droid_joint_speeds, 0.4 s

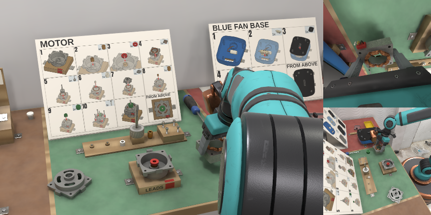R joints 37 -12 124 14 52 -41, 495 -275 59, 35 -2 -94, 6 100 0, 80. Camera -180 280 655, 76 -43 -49, -48 -88 2

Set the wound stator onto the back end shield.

[-0.47, -0.17, 0.01, -0.29, 0.06, 0.77, 0.37]
